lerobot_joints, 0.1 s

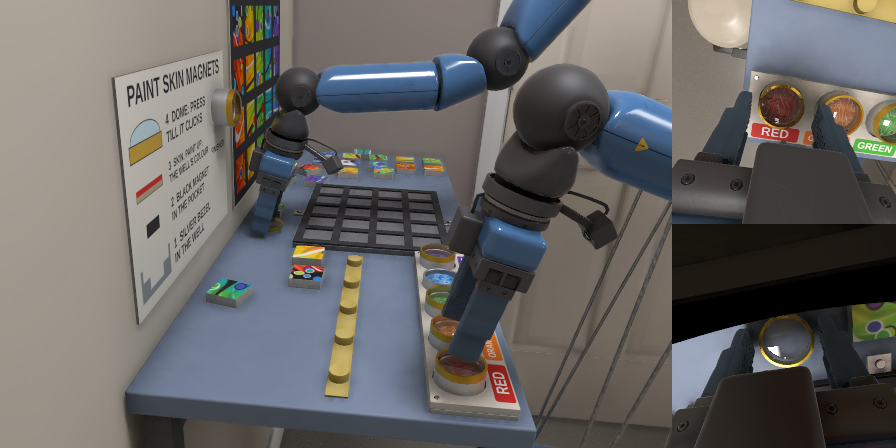R joints -6 31 55 -3 -72 13, 665 -166 17, 25 -3 -97, -10 -99 1, 63. L joints 9 -9 118 4 -95 -14, 425 255 71, 25 -2 -97, -10 -99 0, 59. Torso joints 745. Base. Camera 568 732 362, -3 -93 -36, -100 1 4
{"right_j1.pos": -6.1, "right_j2.pos": 31.0, "right_j3.pos": 55.1, "right_j4.pos": -3.5, "right_j5.pos": -72.0, "right_j6.pos": 12.6, "right_grip.pos": 67, "left_j1.pos": 8.8, "left_j2.pos": -8.7, "left_j3.pos": 117.6, "left_j4.pos": 3.6, "left_j5.pos": -95.0, "left_j6.pos": -13.9, "left_grip.pos": 63, "t1.pos": 745.4, "forward.pos": 0.0, "left.pos": 0.0, "turn_left.pos": 0.0}

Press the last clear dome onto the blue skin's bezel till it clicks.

{"right_j1.pos": -6.1, "right_j2.pos": 31.0, "right_j3.pos": 54.9, "right_j4.pos": -3.5, "right_j5.pos": -71.9, "right_j6.pos": 12.6, "right_grip.pos": 42, "left_j1.pos": 8.8, "left_j2.pos": -8.7, "left_j3.pos": 117.6, "left_j4.pos": 3.6, "left_j5.pos": -95.0, "left_j6.pos": -13.9, "left_grip.pos": 63, "t1.pos": 745.4, "forward.pos": 0.0, "left.pos": 0.1, "turn_left.pos": 0.0}
